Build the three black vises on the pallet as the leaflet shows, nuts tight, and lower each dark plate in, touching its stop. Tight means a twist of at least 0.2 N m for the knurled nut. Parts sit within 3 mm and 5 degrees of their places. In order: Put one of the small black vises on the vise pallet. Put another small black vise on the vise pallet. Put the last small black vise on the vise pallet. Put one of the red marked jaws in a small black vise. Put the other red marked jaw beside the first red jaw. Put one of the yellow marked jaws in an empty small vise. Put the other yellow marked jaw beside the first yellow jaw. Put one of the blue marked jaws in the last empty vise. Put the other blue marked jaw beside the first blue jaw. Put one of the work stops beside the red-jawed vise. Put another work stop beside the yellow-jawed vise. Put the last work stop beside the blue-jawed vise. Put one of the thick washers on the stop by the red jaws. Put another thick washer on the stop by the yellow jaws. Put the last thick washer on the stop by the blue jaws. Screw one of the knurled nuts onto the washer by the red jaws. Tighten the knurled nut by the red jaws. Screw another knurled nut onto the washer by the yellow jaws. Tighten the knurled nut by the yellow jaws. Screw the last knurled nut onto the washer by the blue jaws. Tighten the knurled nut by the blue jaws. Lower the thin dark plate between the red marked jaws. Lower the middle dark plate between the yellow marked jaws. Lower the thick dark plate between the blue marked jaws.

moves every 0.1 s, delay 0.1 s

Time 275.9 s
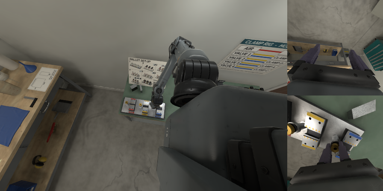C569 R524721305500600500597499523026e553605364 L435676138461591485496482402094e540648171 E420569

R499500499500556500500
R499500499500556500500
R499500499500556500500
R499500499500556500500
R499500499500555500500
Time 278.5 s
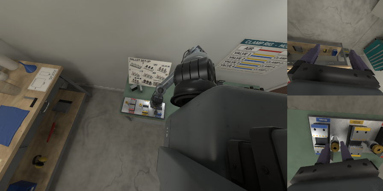C569 R524721305500600500401500489034e574611353 L435676138461591485496482402094e540648171 E420569

R500500500500455500500
R500500501500446500500
R500500500500445500500
R500500500500444500500
R500500500500444500500
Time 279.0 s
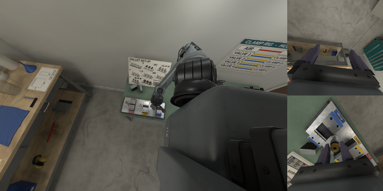C569 R524721305500600500444500417034e567609358 L435676138461591485496482402094e540648171 E420569

R500500500500445500500
R500500500500445500500
R500500500500444499500
R500500500500444499500
R500500500499444500500
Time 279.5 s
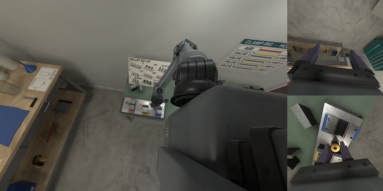C569 R524721305500600500556500417034e559607362 L435676138461591485496482402094e540648171 E420569

R501500500499445500500
R500500500500445500500
R500500499500445500500
R500500500500444500500
R500500500500444500500
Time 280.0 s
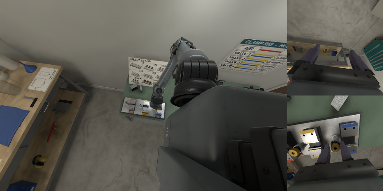C569 R524721305500600500600500509034e554606364 L435676138461591485496482402094e540648171 E420569

R500500500500445500500
R500500500500445500500
R500499501500444500500
R500499500499444500500
R500500500499445500500
